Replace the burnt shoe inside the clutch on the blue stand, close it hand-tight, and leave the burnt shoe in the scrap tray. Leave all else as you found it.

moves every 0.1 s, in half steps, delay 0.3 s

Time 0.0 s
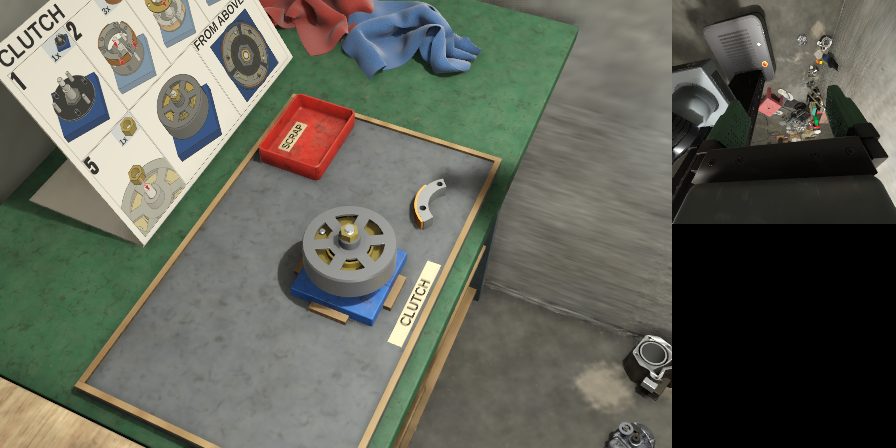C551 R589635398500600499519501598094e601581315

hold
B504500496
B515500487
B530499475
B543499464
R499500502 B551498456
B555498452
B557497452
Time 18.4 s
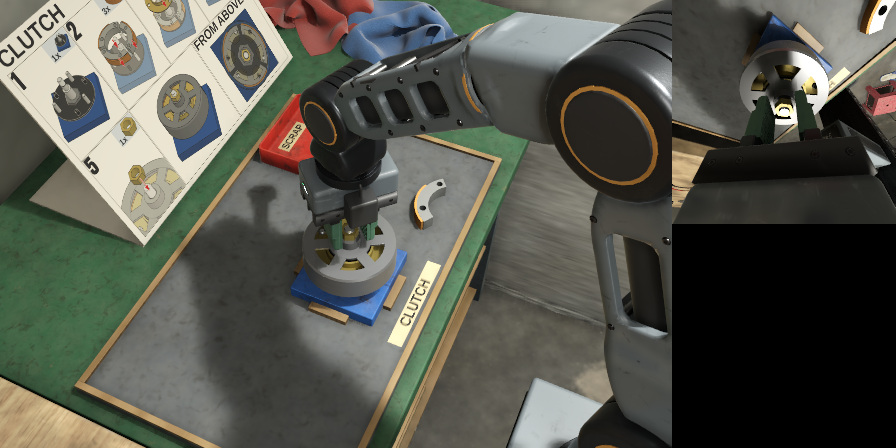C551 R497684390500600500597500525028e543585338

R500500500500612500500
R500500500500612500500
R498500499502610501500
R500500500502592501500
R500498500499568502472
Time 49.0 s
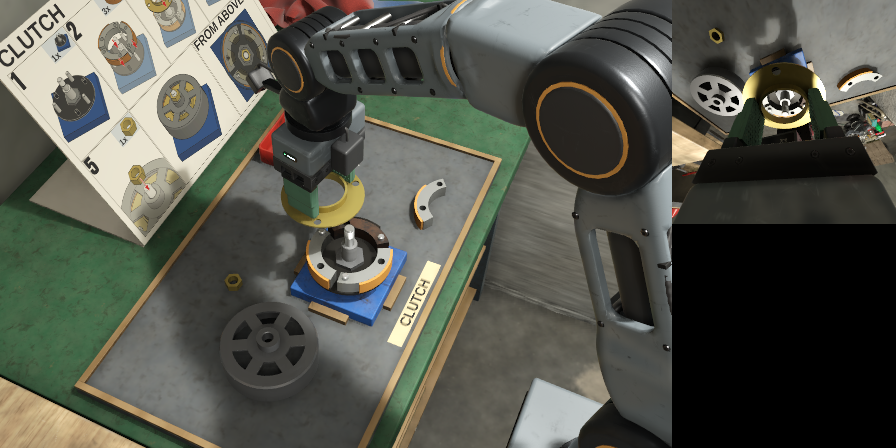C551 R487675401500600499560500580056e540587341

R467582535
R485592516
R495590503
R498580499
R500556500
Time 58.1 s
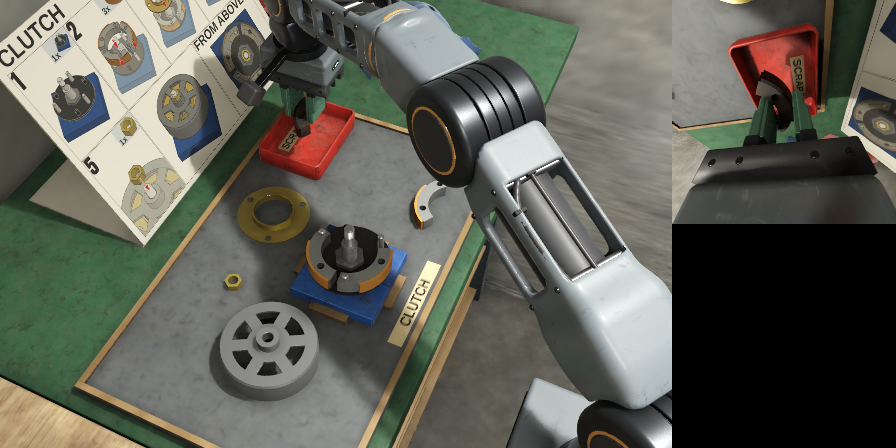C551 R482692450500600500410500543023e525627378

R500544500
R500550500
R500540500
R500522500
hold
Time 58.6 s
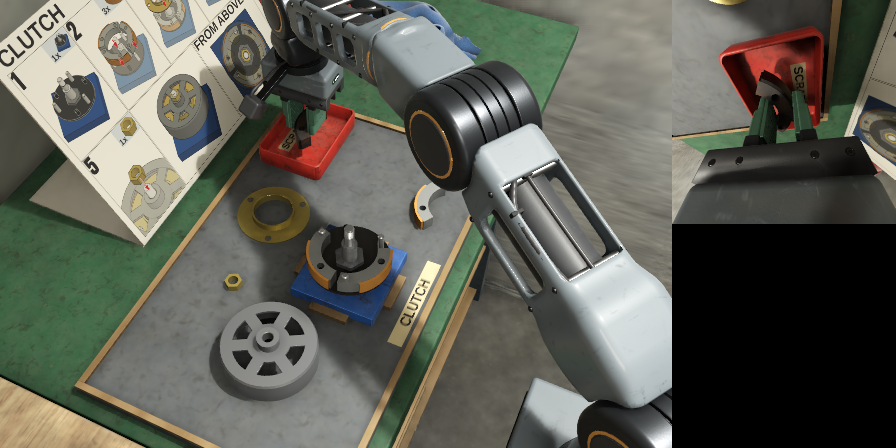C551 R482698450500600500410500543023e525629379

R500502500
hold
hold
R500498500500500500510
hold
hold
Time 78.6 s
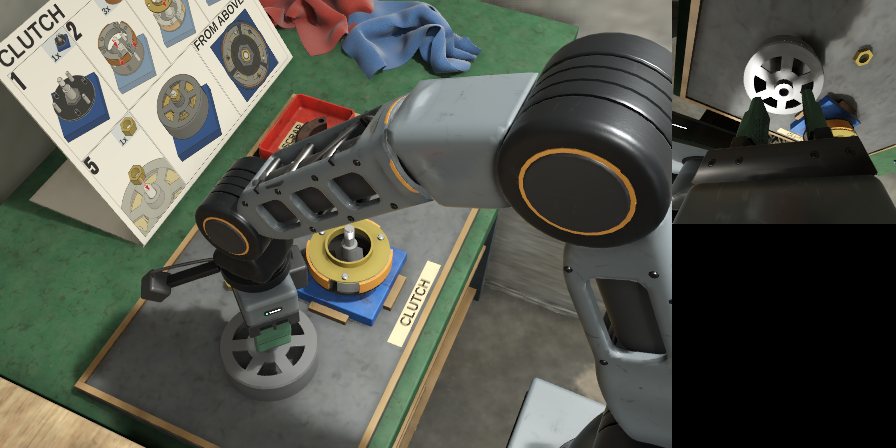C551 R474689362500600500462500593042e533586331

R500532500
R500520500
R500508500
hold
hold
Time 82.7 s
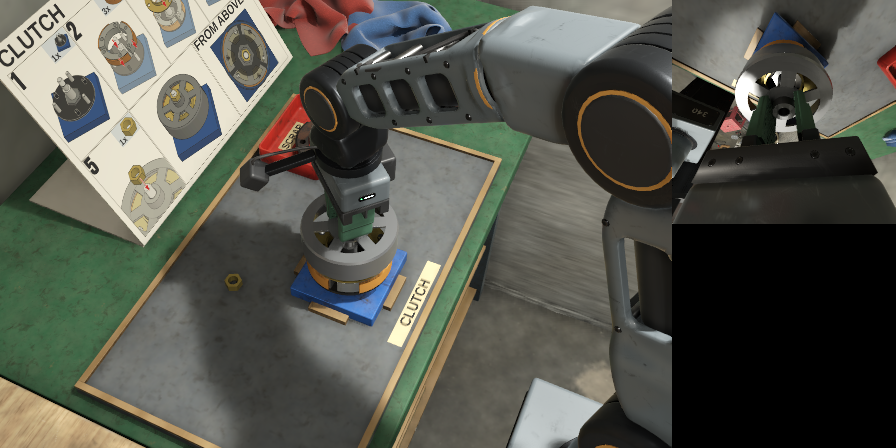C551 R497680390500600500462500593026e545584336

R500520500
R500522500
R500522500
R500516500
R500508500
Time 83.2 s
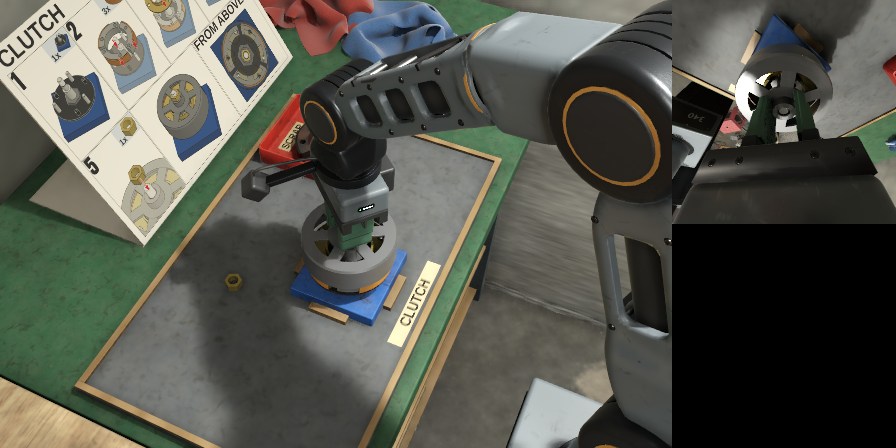C551 R497684390500600500462500593026e543585338

hold
hold
R500502500500500500510
R500502500500500500508
hold
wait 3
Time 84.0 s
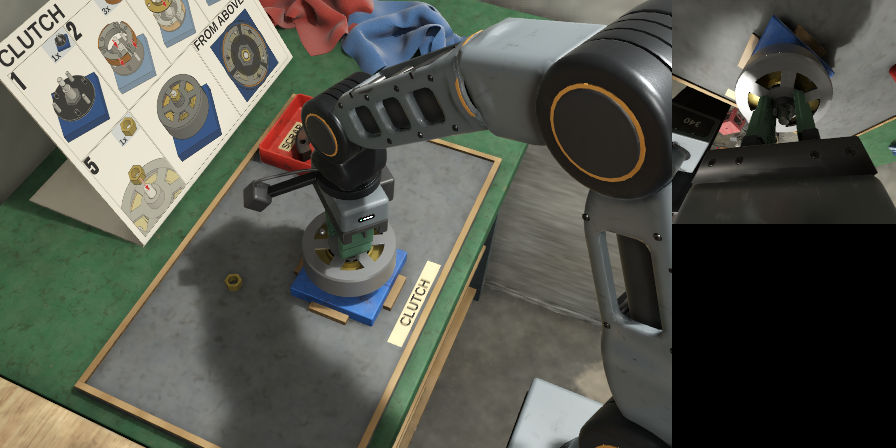C551 R497688390500600500462500593026e541586340

hold
hold
R500484500
R497468500500498500500
R487452497500492500500
R470444496500484500500
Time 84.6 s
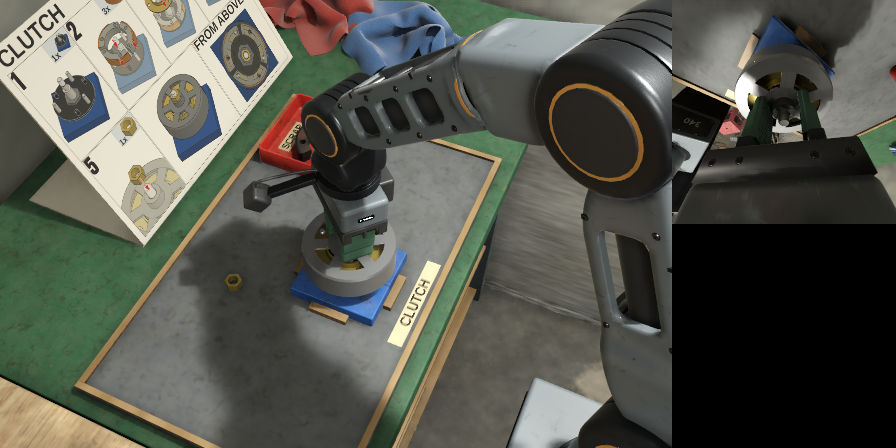C551 R497688390500600500462500593034e541586340

R437460495500466500500
R404486494500448500500
R389506494498440499500
R393516492500442500500
R413536493500452500500
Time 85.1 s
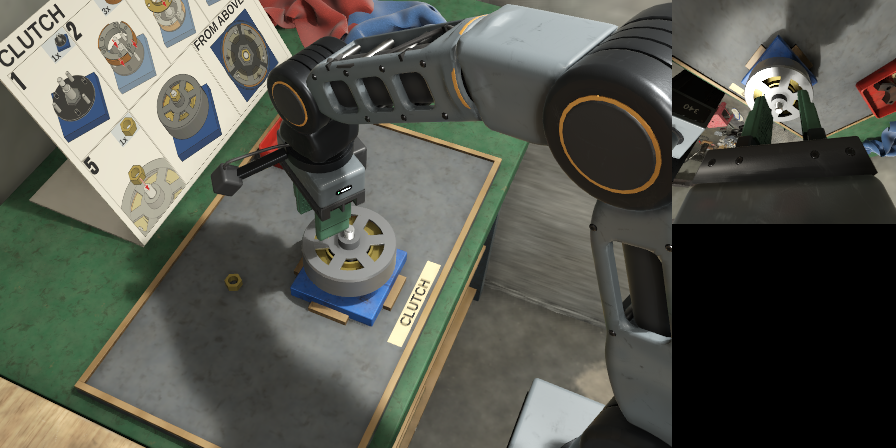C551 R487677389500600500445500583034e542585337

R434554495500464500500
R459568500500478503500
R479572501500488503500
R493558499
R498540499
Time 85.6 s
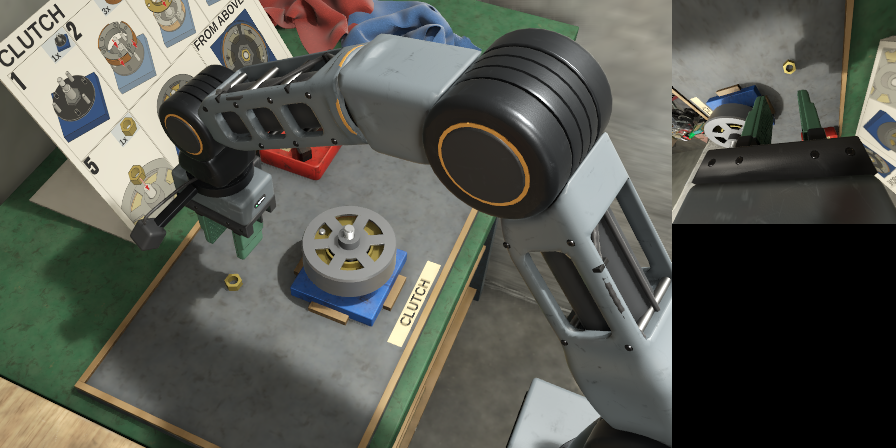C551 R463686388501600500414501551034e525594343

R501520498
hold
hold
hold
hold
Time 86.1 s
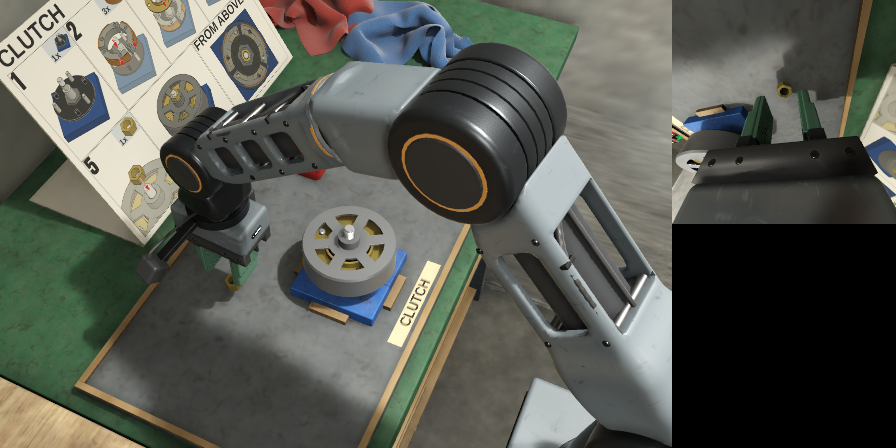C551 R461697388500600500412500548034e519600347

hold
R500510503
R500520503
R499532502500502500500
R500538500
R500532500
R500520500
R500508500
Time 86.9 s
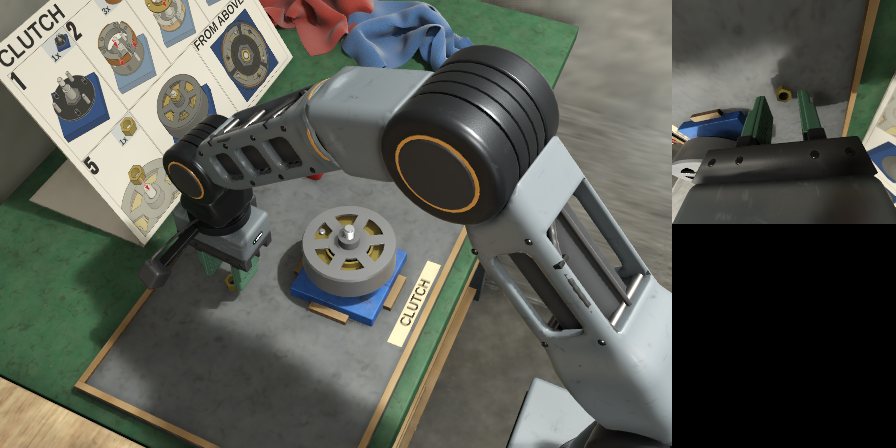C551 R461700388500600500413500549034e518602348

hold
hold
R500500500500502500466
hold
hold
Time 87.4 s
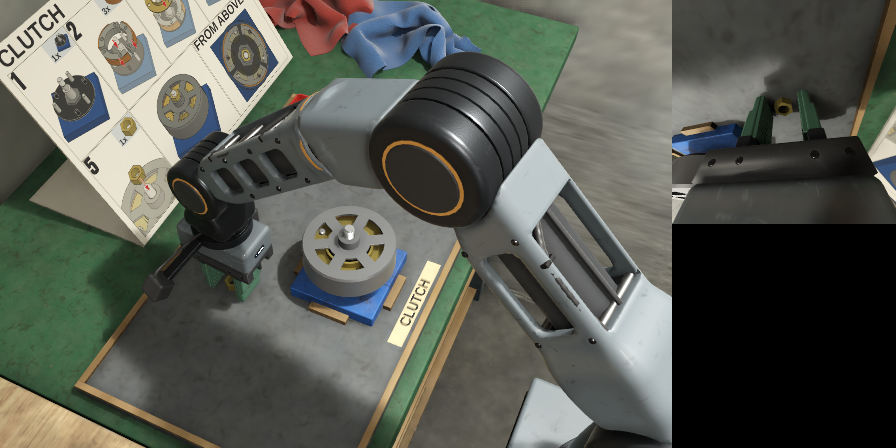C551 R461706388500600500413500549034e516604349

hold
hold
hold
hold
hold
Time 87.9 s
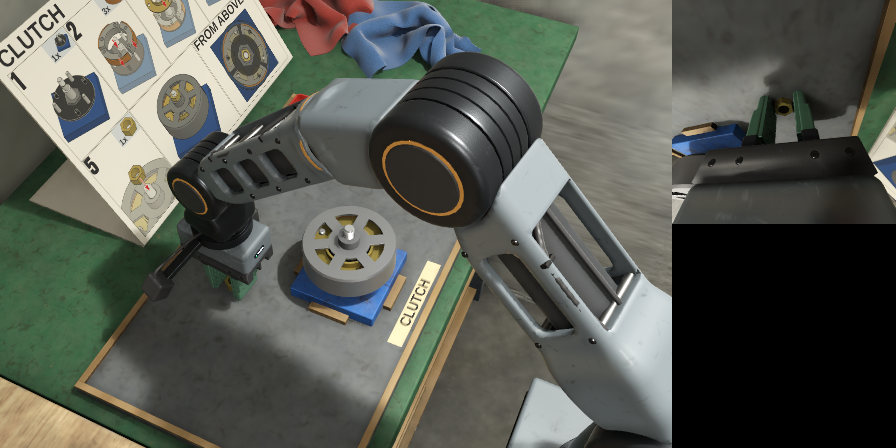C551 R461706388500600500413500550020e516604349

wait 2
R500484500
R500464500
R500436500
R503418500500498500500
R511410499500492500500
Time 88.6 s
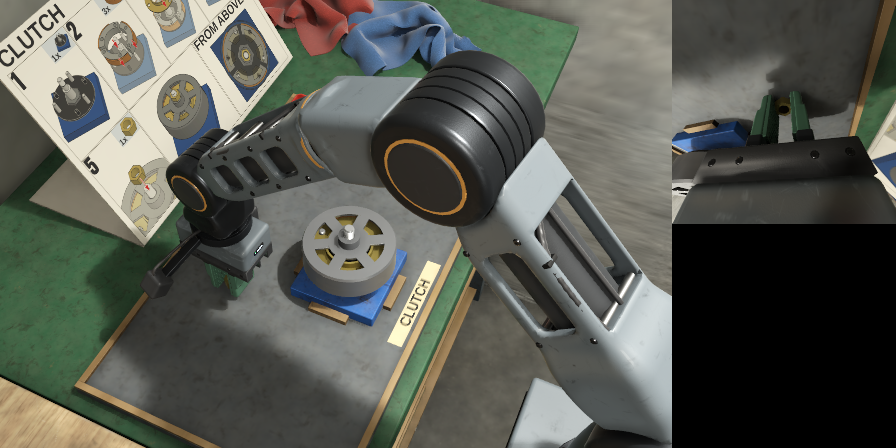C551 R461704388500600500413500550018e516603349

R524412502498480499500
R552426503500458497500
R577444506501438498500
R599468506500420500500
R609490506500410497500
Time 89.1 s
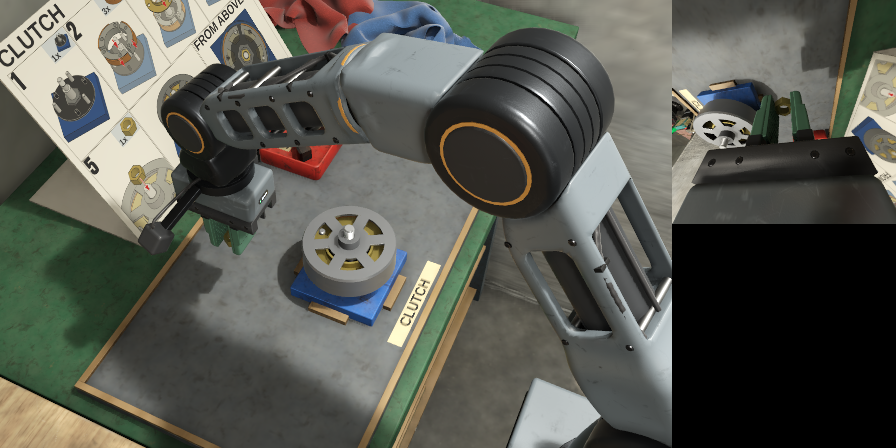C551 R465682388500600500408500539018e525594344

R603504507500416497500
R586510506501430498500
R556518504501454498500
R527524502500478500500
R507518501
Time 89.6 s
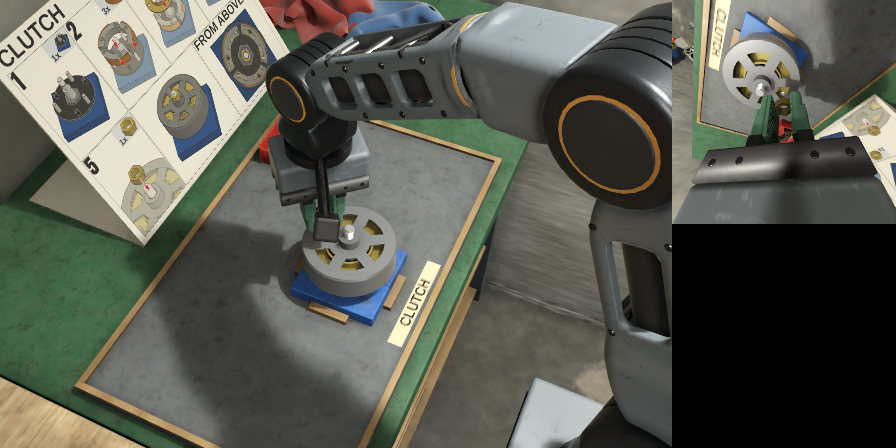C551 R489676390500600500404500472018e542585337

hold
R500500500501500498500
hold
hold
hold
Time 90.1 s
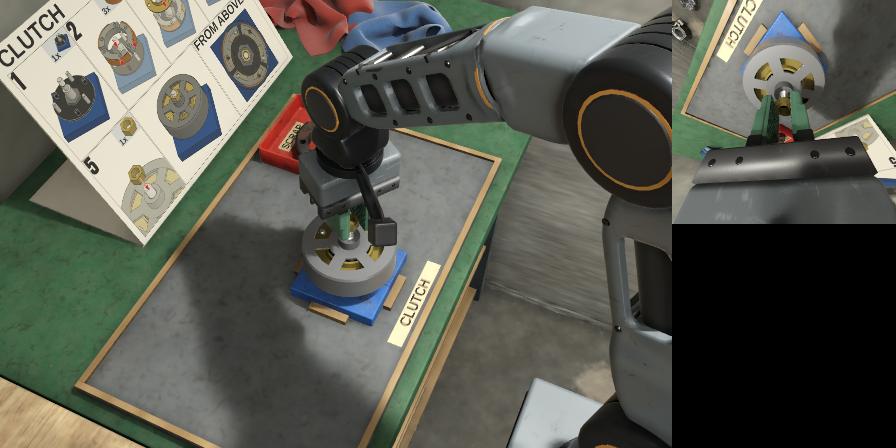C551 R497680390499600500413500452018e545584336

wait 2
R500506500
R499510502
R499512502
R500512500
R501512498
R500510500
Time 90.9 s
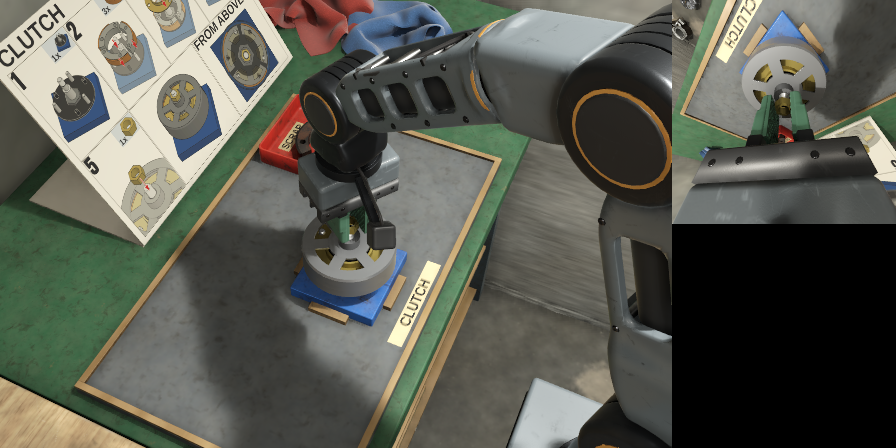C551 R497681390500600500413500451018e544584337

R500506500
hold
hold
R500504500499524502500
R500504500499554502500
R500504500500580500500
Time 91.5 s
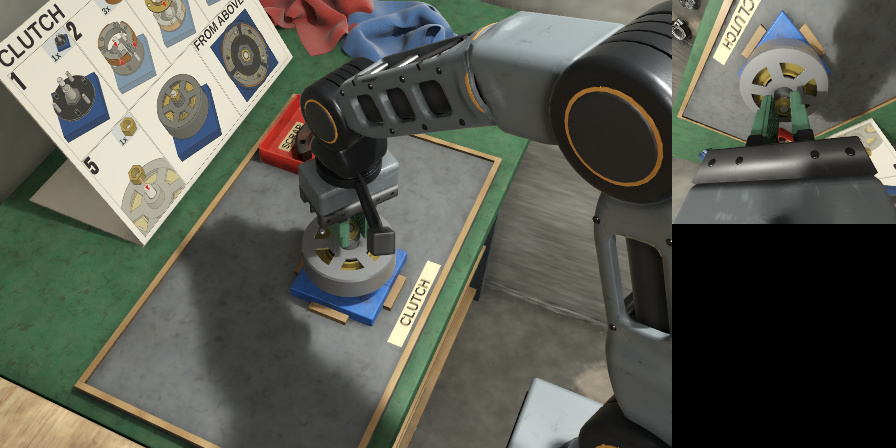C551 R497683390500600501413500451018e543585338

R500504500499600502500
R500504500499608502500
R498504499499610502500
R498504499499612502500
R498504499499610502500
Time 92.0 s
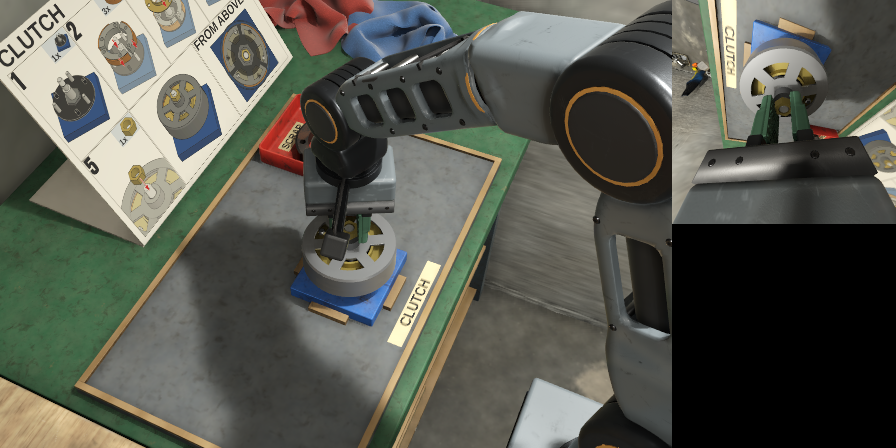C551 R497683390500600500400500506018e543585338

R498504499499608502500
R498504499499610502500
R498502499499612502500
R498502499499612502500
R500502500500610503500
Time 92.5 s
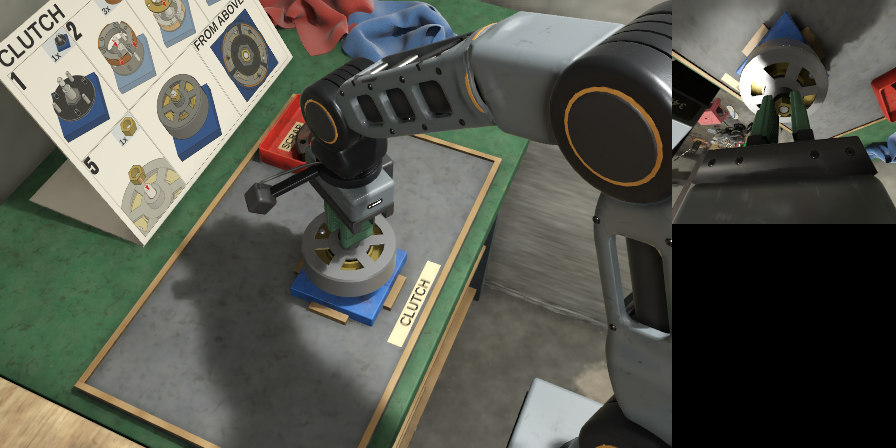C551 R497683390500600500454500589018e543585338

R499502502500610503500
R499502502499608502500
R499502502499608502500
R499502502499608502500
R499502502499610502500
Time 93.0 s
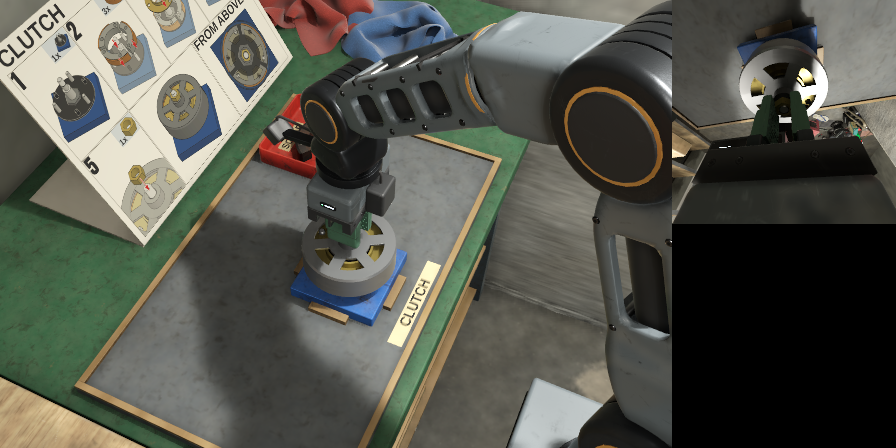C551 R497684390500600500555500584018e543585338

R499502502500610503500
R499502502500610503500
R499502502499608502500
R500502500499608502500
R500502500502608501500
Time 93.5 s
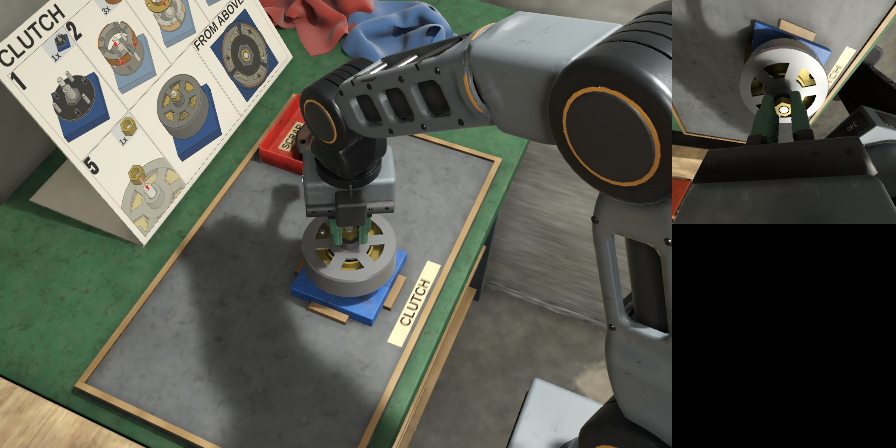C551 R497684390500600500600500495018e543585338

R500502500500608500500
R500502500499610502500
R500502500500608503500
R500502500502608501500
R500502500500606500500
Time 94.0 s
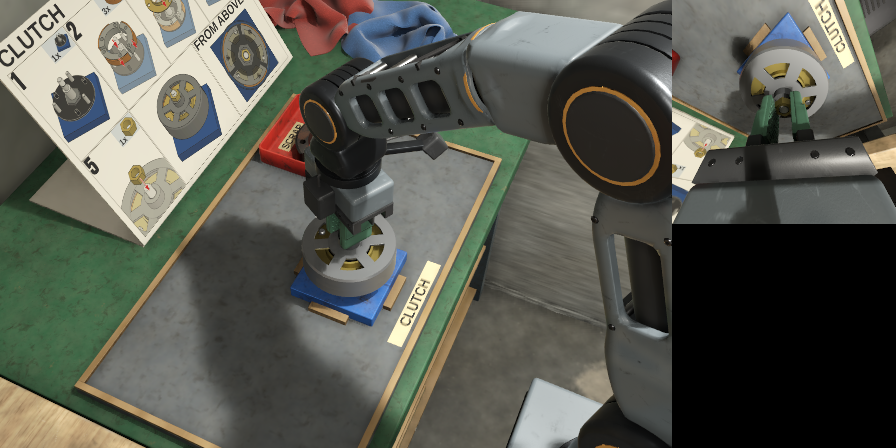C551 R497684390500600500547500412018e543585338

R500502500499588502500
R500502500500564500500
R500502500500536500500
hold
hold
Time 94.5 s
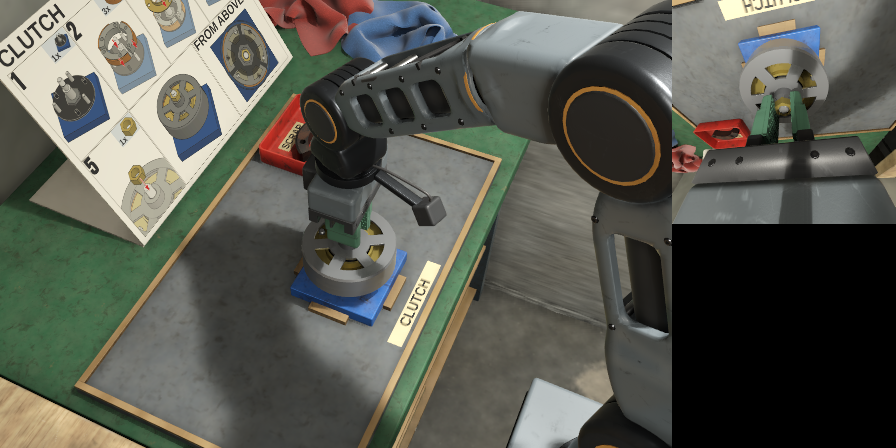C551 R497684390500600500453500411018e543585338

R500502500500500500510
hold
hold
hold
R500500500
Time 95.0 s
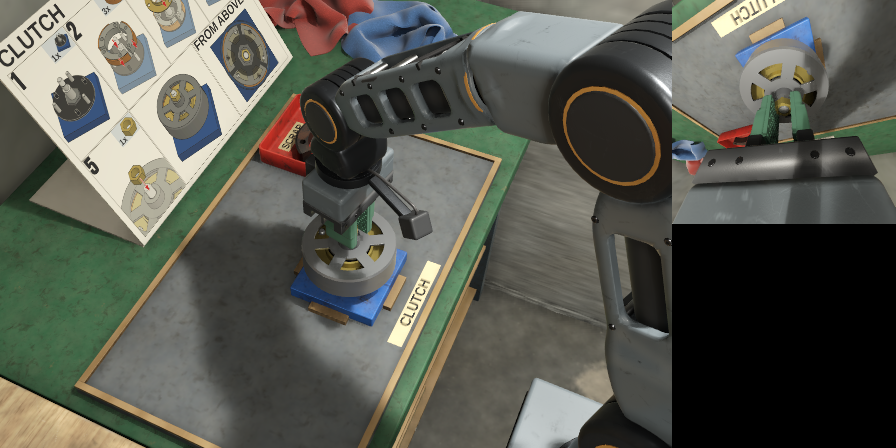C551 R497684390500600500439500420018e543585338

hold
R500500500500494500500
R500500500500472500500
R500500500500446500500
R500500500500418500500
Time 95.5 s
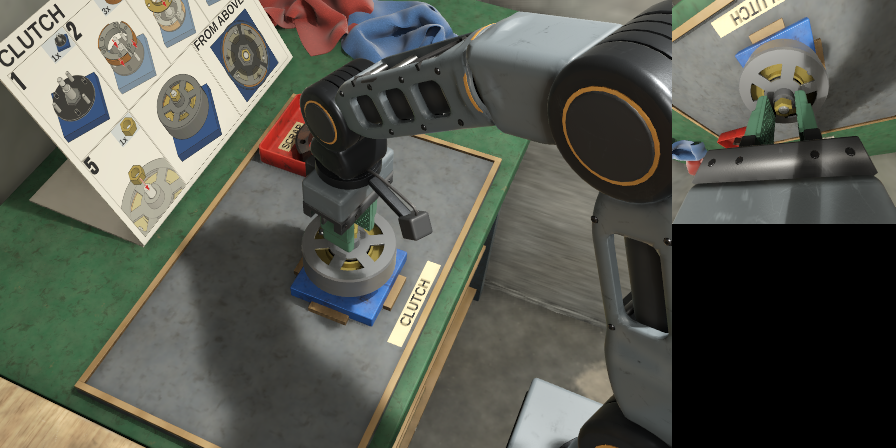C551 R497684390500600500440500420028e543585338

R500500500500396500500
R500500500500390500500
R500498500501388498500
R500498500501388498500
R500500500500386500500
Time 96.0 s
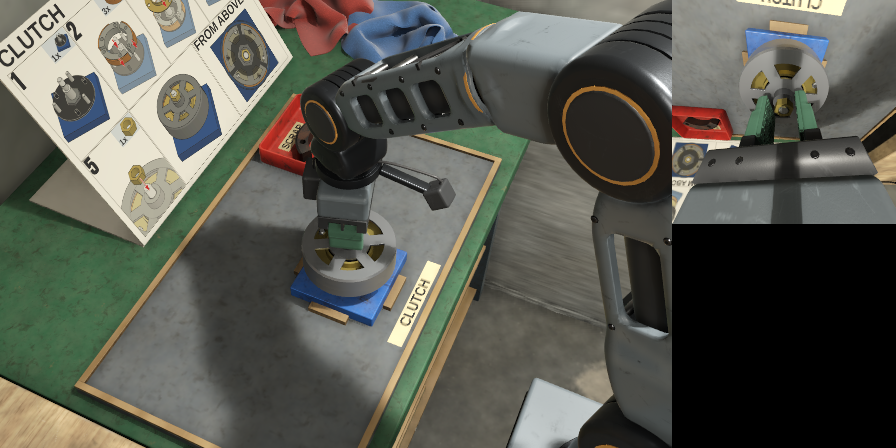C551 R497684390500600500485500401028e543585338

R500500500500388500500
R500500500500388500500
R500500500501386498500
R500500500501388498500
R500500500498386499500
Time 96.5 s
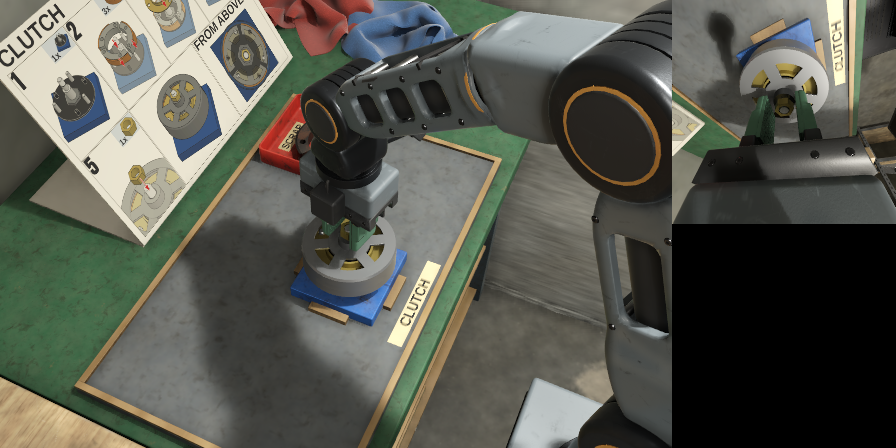C551 R497684390500600500586500448028e543585338

R500500500498386499500
R500500500501388498500
R500500500503388500500
R500500500500386500500
R500500500498388499500
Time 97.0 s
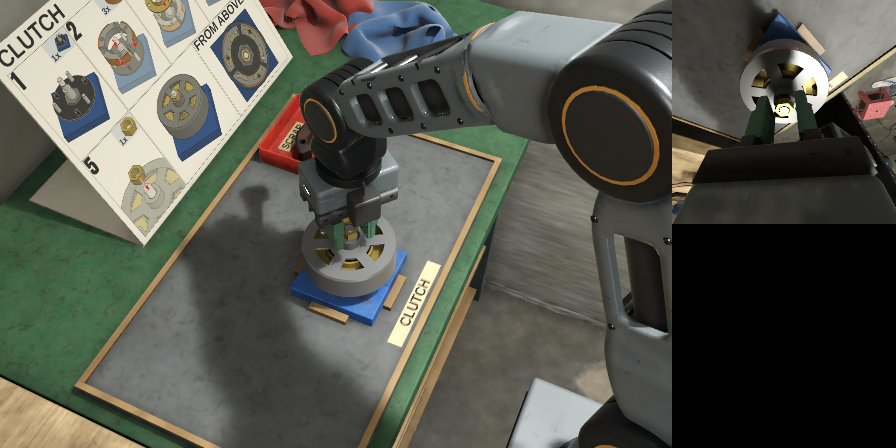C551 R497684390500600499590500543028e543585338

R500500500501388498500
R500500500501388498500
R500498500500388500500
R500500500500388500500
R500500500500388500500
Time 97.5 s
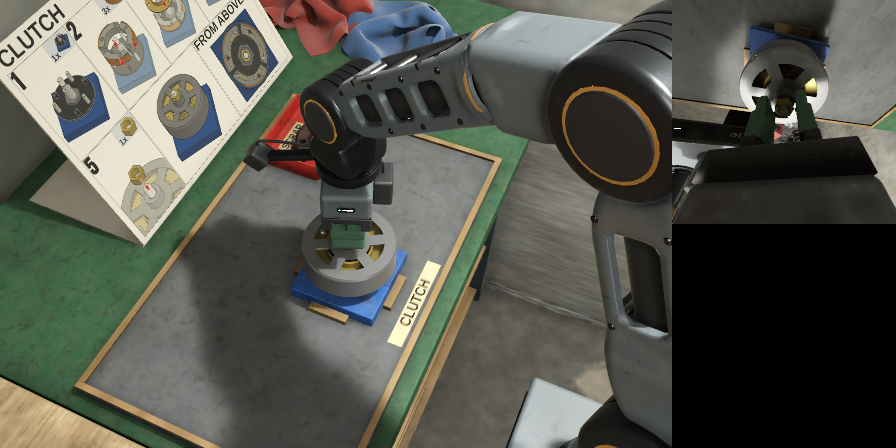C551 R497684390500600500505500600028e543585338

R500500500501390498500
R500500500501408498500
R500500500500432500472
R500500500500464500500
R502500501500488500500
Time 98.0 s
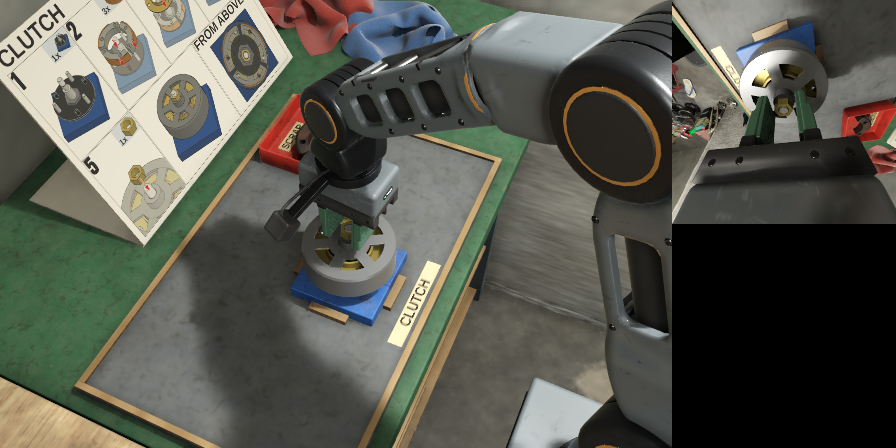C551 R497684390500600500415500552028e543585338

hold
hold
hold
hold
hold
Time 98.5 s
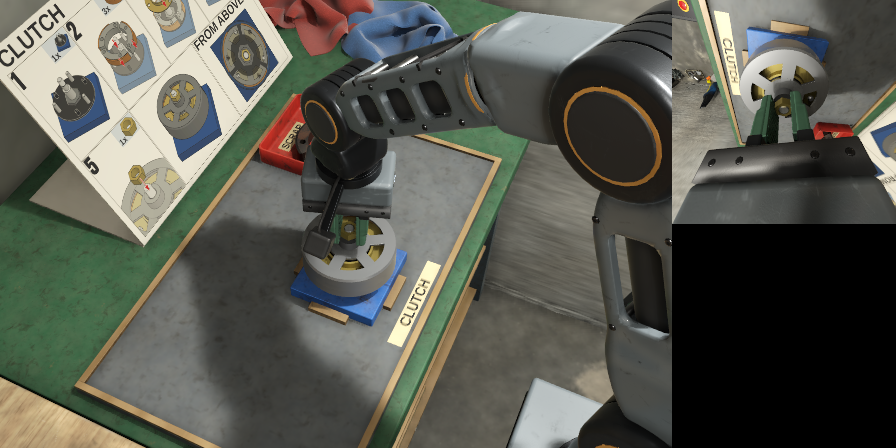C551 R497684390500600500401500512019e543585338

R500500500500526500500
R500500500500558500500
R500500500500584500500
R500500500499602502500
R500500500499612502500
R500500500500612500500
R500500500500614500500
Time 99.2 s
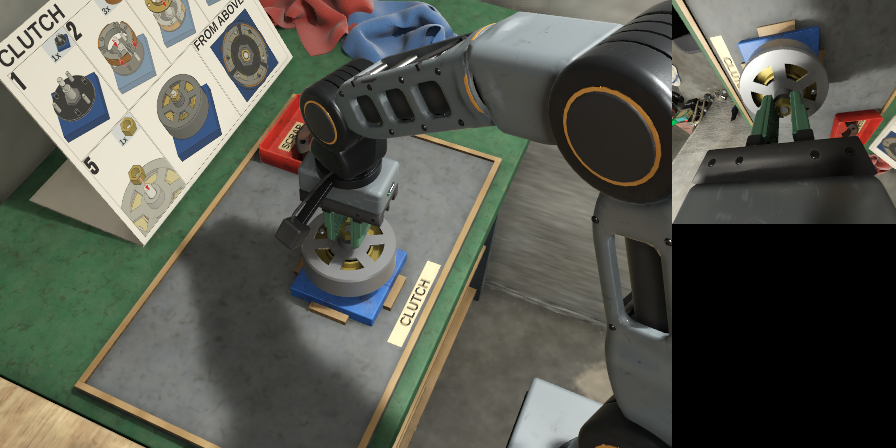C551 R497684390500600500408500540018e543585338

R500500500500612503500
R500500500500612503500
R500500500500614500500
R500500500500614500500
R500500500499612502500
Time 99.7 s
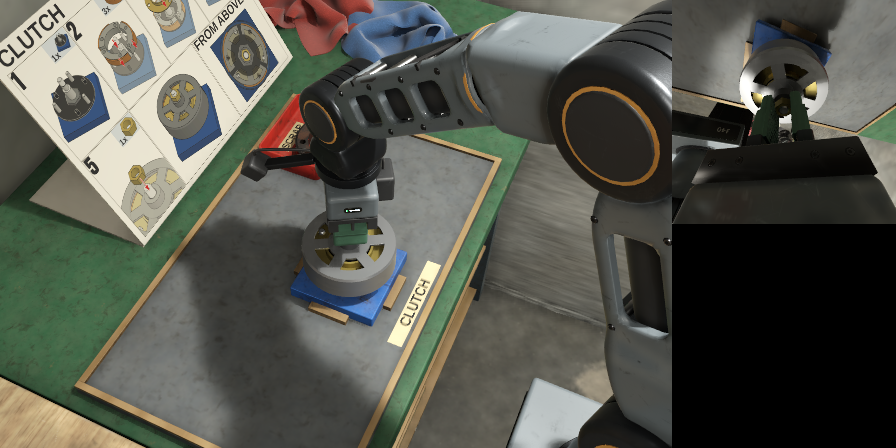C551 R497684390500600500501500600018e543585338

R500500500499612502500
R500500500500612503500
R500500500500614503500
R500500500499612502500
R500500500499614502500
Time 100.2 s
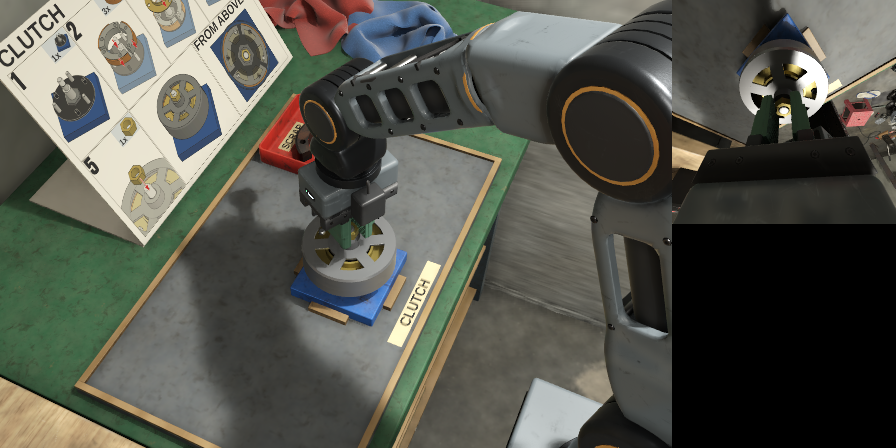C551 R497684390501600500583500555018e543585338

R500500500499614502500
R500500500499614502500
R500500500500612503500
R500500500502614501500
R500500500500614500500
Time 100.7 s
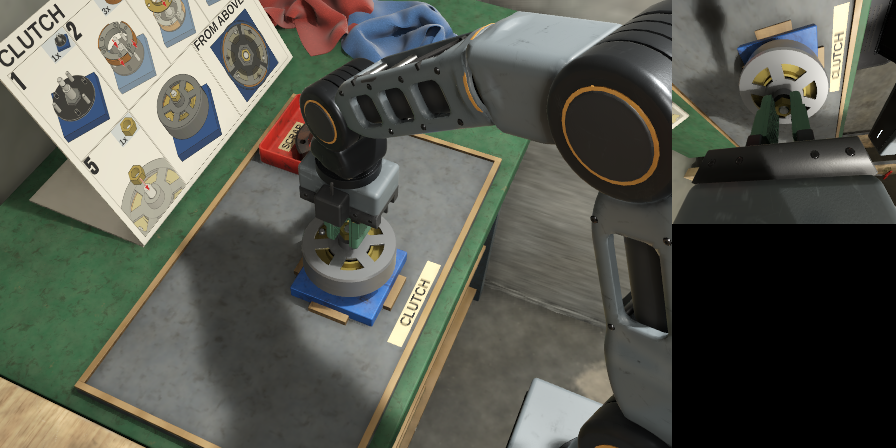C551 R497684390500600500582499443018e543585338

R500500500499612502500
R500500500502608501500
R500500500500592500500
R500500500500568500510
R500500500500538500500
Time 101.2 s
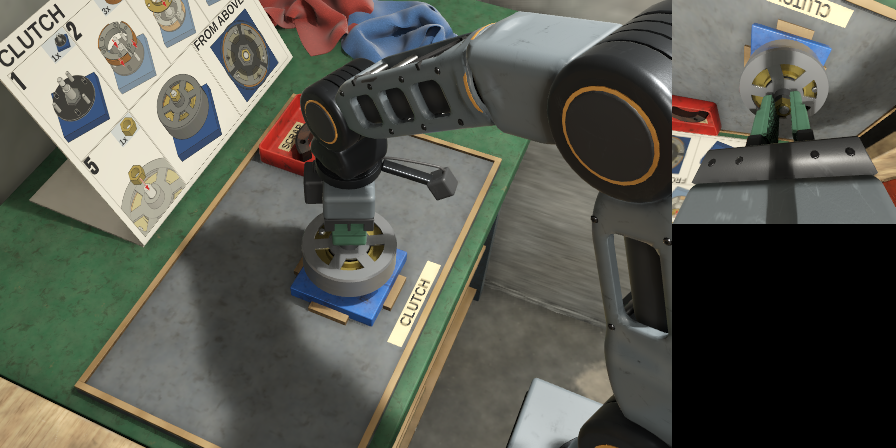C551 R497684390500600500489500401018e543585338

hold
hold
hold
hold
hold
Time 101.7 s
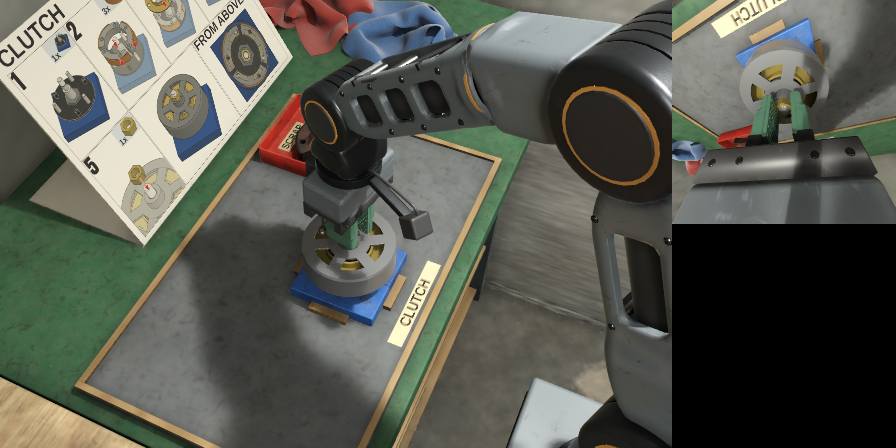C551 R497684390500600500440500420023e543585338

hold
R500500500500474500500
R500500500500444500500
R500500500500416500500
R500500500500398500500
R500500500500388500500
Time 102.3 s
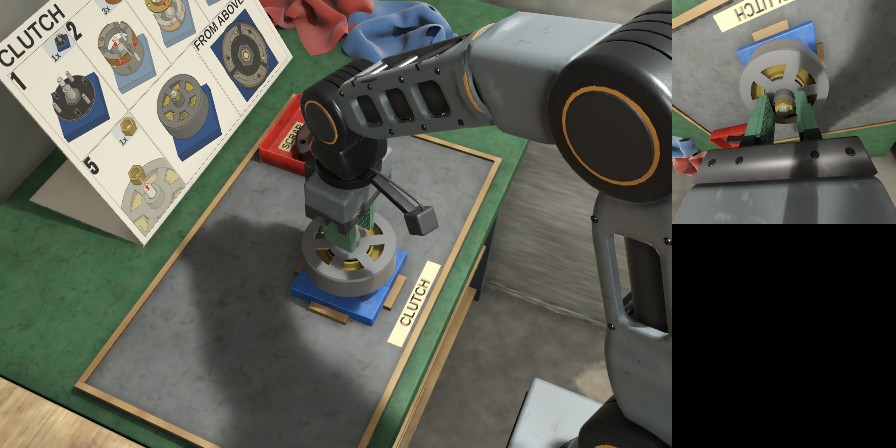C551 R497684390500600500452500412028e543585338

R500500500500386500500
R500500500500388500500
R500500500501386498500
R500498500501388498500
R500498500500388500500
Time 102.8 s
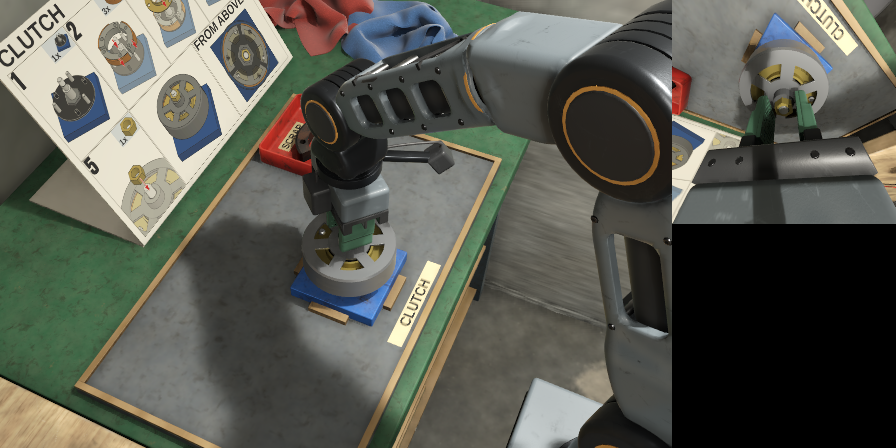C551 R497684390500600500538500407028e543585338

R500500500500388500500
R500502500500386500500
R500500500501388498500
R500500500501388498500
R500500500498388499500
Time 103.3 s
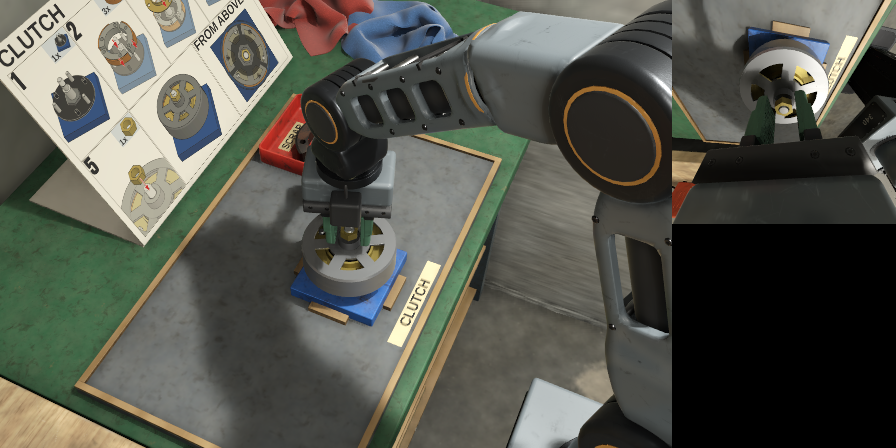C551 R497684390500600500600500501028e543585338

R500500500498386499500
R500500500501388498500
R500500500503388500500
R500500500500388500500
R500500500498386499500
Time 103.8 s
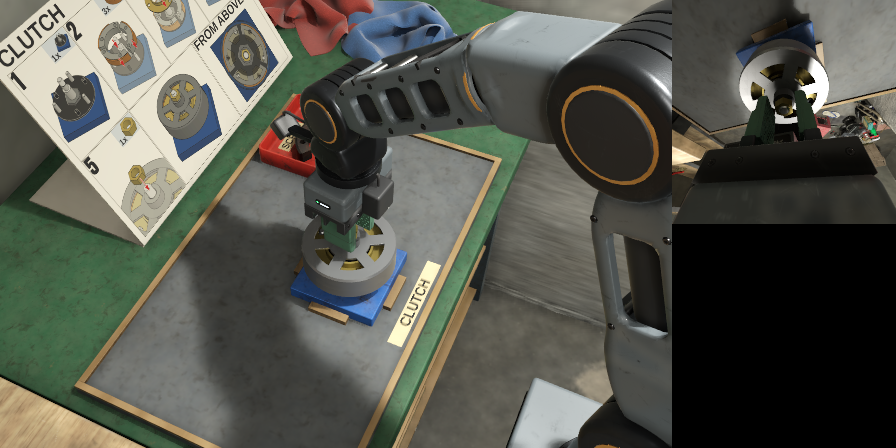C551 R497684390500600499555500583028e543585338

R500500500501388498500
R500500500501388498500
R500500500500388500500
R499500502500390500500
R500500500500408500500
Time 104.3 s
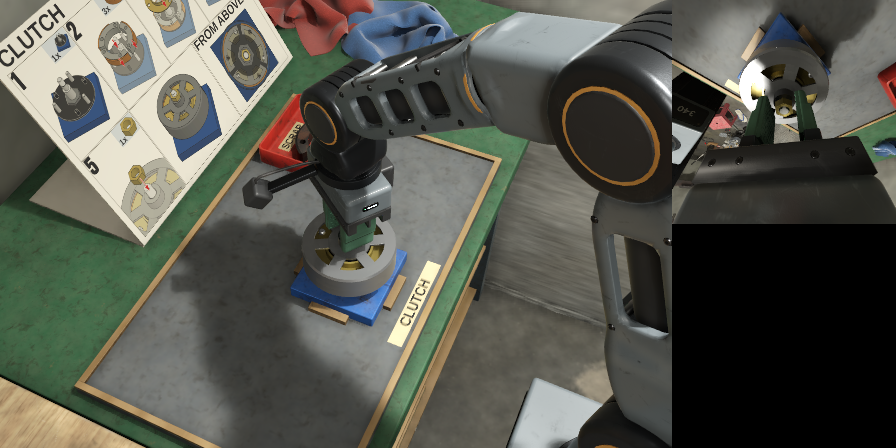C551 R497684390500600500444500583028e543585338

R500500500500432500472
R500500500500462500500
hold
hold
hold
